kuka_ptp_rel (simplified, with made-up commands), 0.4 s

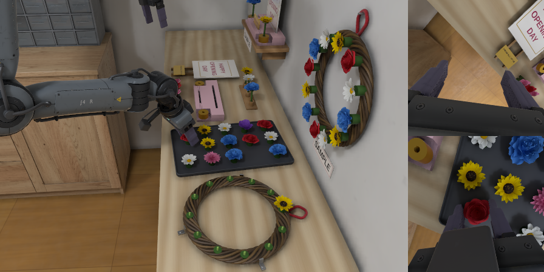R joints -21 9 -19 100 3 -55 5, 351 -154 30, 37 9 -93, 23 -97 0, 45. L joints 35 64 -54 94 -66 -20 -58, 445 405 176, 14 -7 -99, 27 -96 11, 94. Torso joints 616. Base. Camera 74 -872 644, 33 71 -62, 91 -41 0

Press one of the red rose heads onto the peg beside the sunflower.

R: GRIP(38.7)
